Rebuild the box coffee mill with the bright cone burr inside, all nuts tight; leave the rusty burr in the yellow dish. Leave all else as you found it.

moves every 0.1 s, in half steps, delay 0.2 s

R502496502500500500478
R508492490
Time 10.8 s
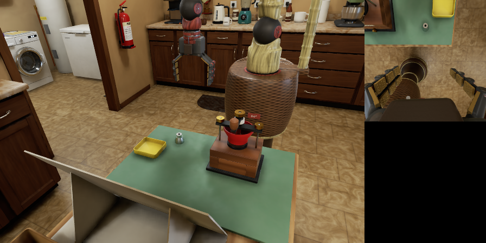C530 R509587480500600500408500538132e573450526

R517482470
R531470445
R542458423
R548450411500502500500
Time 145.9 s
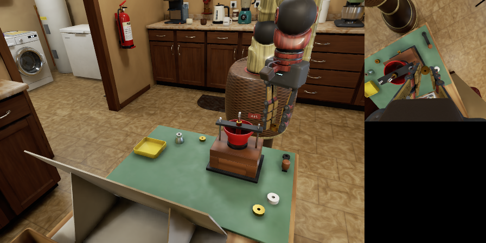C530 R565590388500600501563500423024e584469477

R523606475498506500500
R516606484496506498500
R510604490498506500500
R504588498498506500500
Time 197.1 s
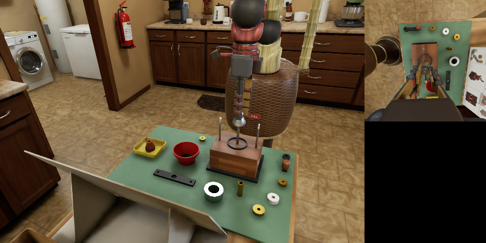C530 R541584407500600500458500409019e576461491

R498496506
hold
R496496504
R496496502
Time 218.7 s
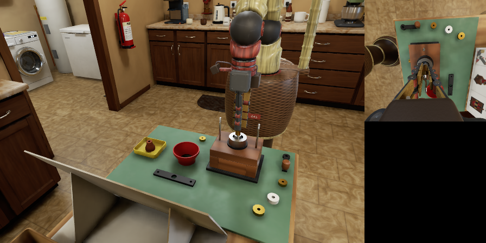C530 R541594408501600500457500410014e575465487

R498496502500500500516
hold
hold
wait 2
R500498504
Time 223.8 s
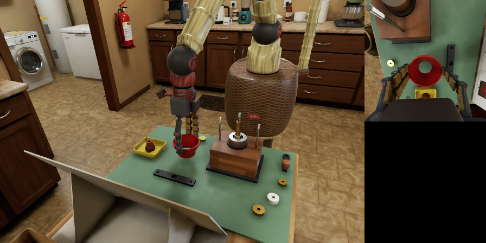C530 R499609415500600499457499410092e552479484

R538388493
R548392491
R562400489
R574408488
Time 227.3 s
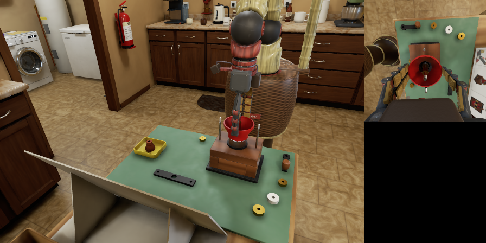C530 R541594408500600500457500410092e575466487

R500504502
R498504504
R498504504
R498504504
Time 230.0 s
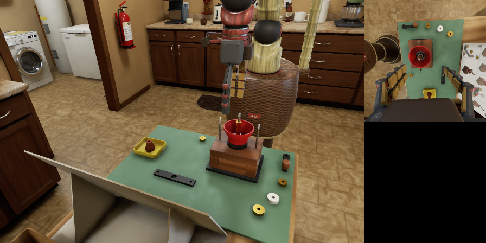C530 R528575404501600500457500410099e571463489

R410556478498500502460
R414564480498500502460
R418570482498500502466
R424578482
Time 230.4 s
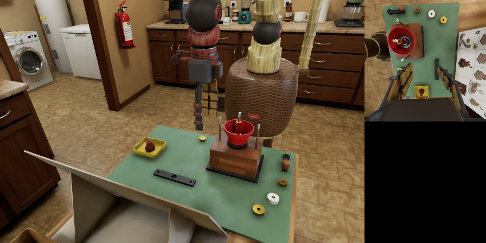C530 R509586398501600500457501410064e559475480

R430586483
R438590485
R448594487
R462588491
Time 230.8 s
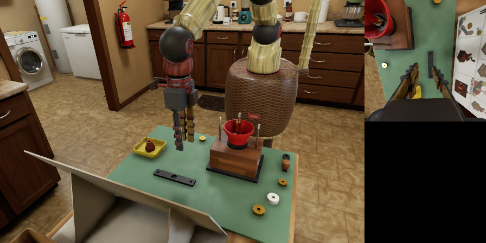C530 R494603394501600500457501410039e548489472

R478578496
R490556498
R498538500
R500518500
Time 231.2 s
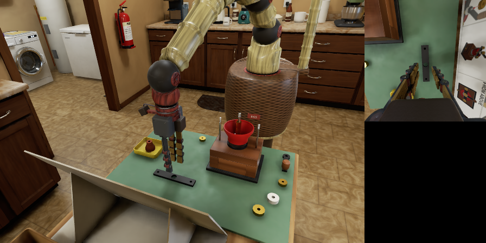C530 R487620393501600500457501410039e542501468

R502506502
R504500502
hold
hold
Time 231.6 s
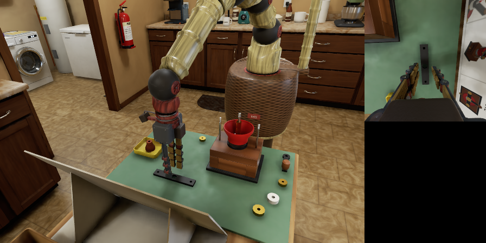C530 R487623392500600500457500410039e542503467

hold
hold
R504496502
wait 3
R504514500
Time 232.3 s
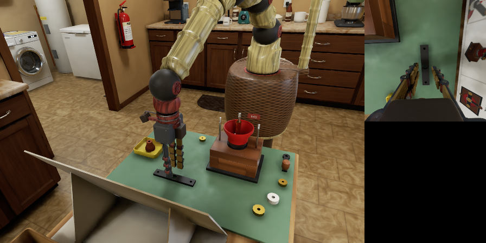C530 R488623392500600500457500410039e542502467

R504532500500500500478
R504538502
R502524502
R502508502
R502500504
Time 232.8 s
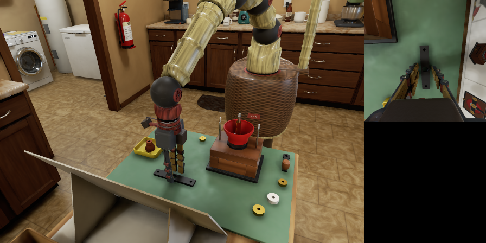C530 R488629392501600500457500410036e541506466

hold
hold
R502478502
R504452502
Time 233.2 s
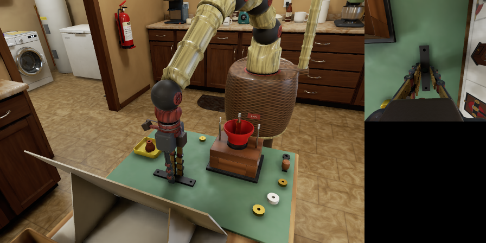C530 R488630392500600500457500410026e541507466

R510418502
R518396506
R530388509
R542392513
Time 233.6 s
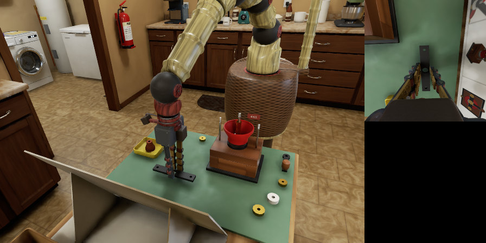C530 R489620392500600499457500410025e544498469

R554400515
R562406517
R572412520
R578418522
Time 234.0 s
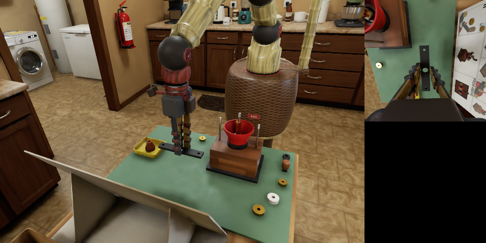C530 R498599395500600499457499410025e553483476

R587426524
R591434526
R595442528
R597450528
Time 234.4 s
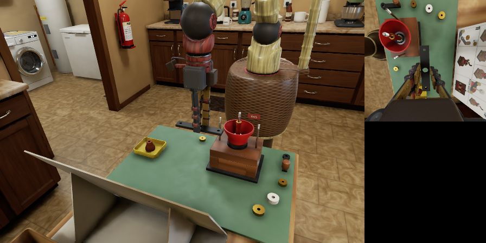C530 R514584400500600499457499410025e564469484

R595464526
R587478524
R566498521
R546516515
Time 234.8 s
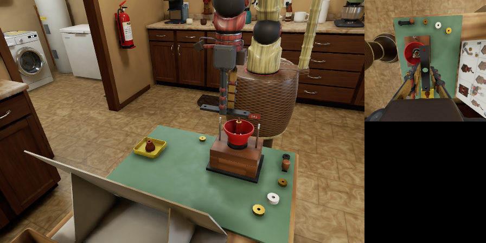C530 R533575405500600499457499410025e575461492

R522536508
R506546504
R500540504
R500524504
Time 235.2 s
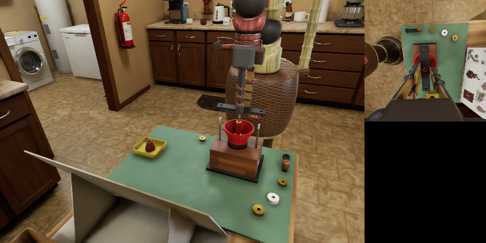C530 R542582407500600500457500410025e577462492

R500506504
hold
hold
R498496502
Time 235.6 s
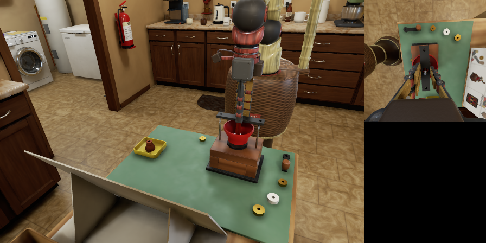C530 R542586407500600500457500410025e576462491

hold
hold
R498496504
R496496504
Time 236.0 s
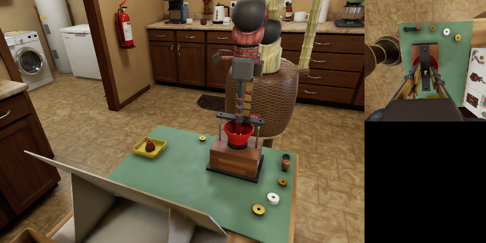C530 R542586407500600500457500410025e576463491

hold
hold
hold
R500498502
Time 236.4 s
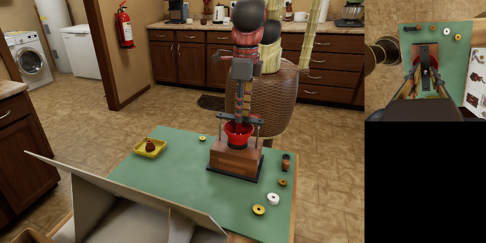C530 R541586407500600500457500410025e576463491

R500502504
R500506504
R498506504
R498506502
R498506502
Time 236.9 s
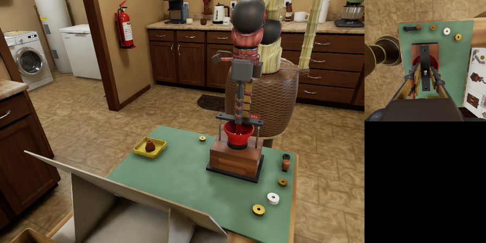C530 R541587408500600500457500410025e576463490

R500508504
R500506504
R500506504
R500506502
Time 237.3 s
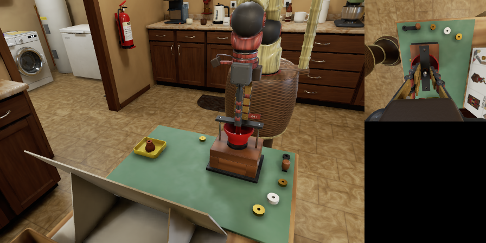C530 R541590408500600500457500410025e576464489

R500508502
R500506502
R498502502
hold
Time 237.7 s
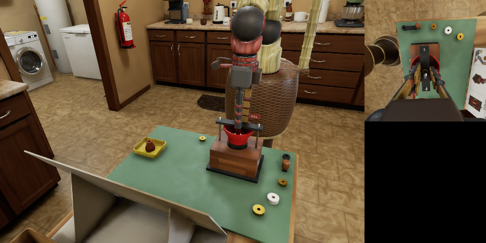C530 R541592407500600500457500410025e575465488

R500496504
R500496504
hold
hold
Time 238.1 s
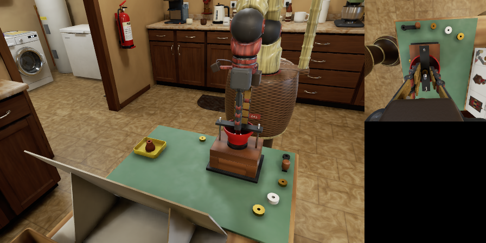C530 R541592408500600500457500410025e575465488

R498496502500500500513
hold
hold
hold
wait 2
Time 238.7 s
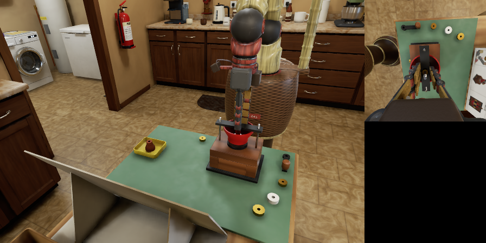C530 R541592407501600500457500410028e575465488

hold
hold
R500486504
R500462504
R500440502
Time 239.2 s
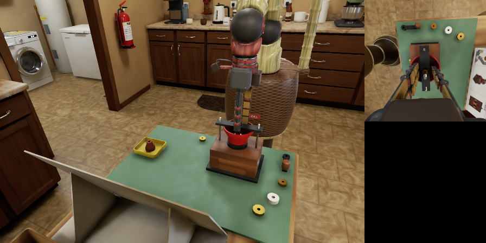C530 R541592407500600500457500410039e575465488

R500430502
R498436504500502500500
R498448504500506500500
R490466514502514500500
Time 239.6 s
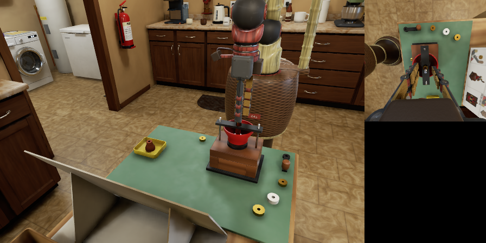C530 R541581408500600500457500410039e577460493

R479476530500524500500
R465490547500532500500
R459508559500538498500
R457526561500540498500
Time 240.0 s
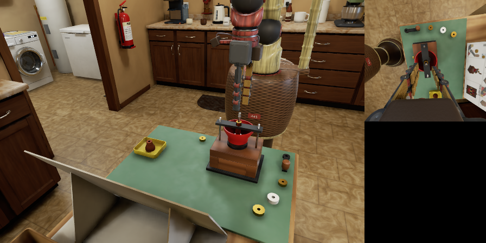C530 R538575411500600500446500416039e577458498

R459538559500540500500
R461544555502540502500
R463546553502540502500
R465550551500540500500
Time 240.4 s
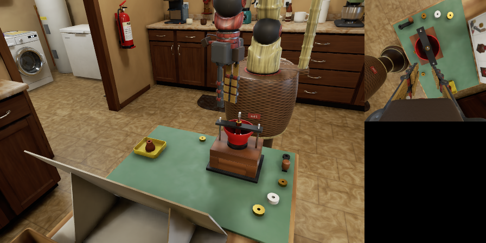C530 R530581423501600499425500434039e574458501

R467552549500540500500
R471556547500542500500
R473560543500542502500
R475562539500540502500
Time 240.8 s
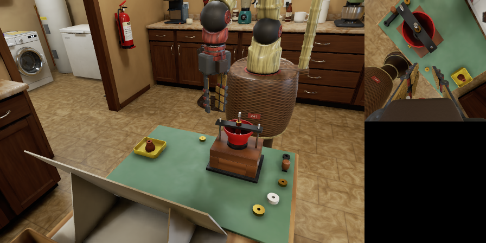C530 R523592433501600500409501459039e569460502

R477566537502540500500
R481568530500540500500
R485570524500540502500
R490564518500536502500
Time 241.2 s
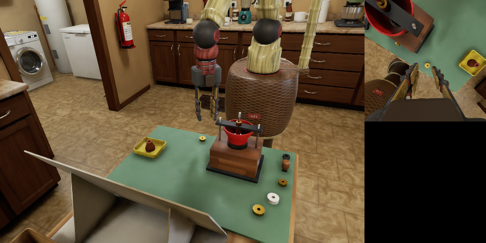C530 R517606440501600500401501488039e563465499

R494556514500530502500
R496540508500524500500
R500526506500516500500
R502512502
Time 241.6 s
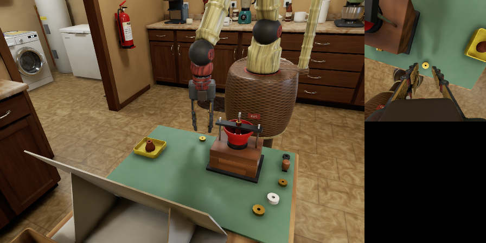C530 R515619444501600500401501512039e558471495

R502504502500502502500
hold
hold
hold
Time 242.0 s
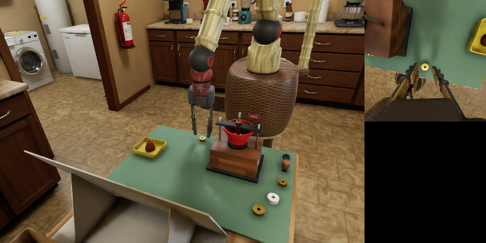C530 R515622444500600500402500518039e557472495

hold
R504496500
hold
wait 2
R502516502
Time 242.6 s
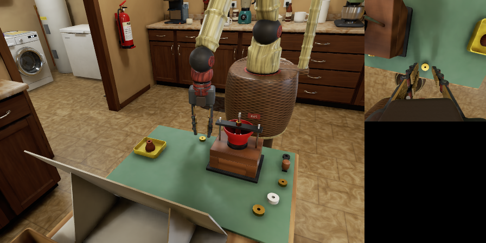C530 R515622444500600500402500518039e557472495

R502534502500500500478
R502538502
R500524500498500500500
R502512502
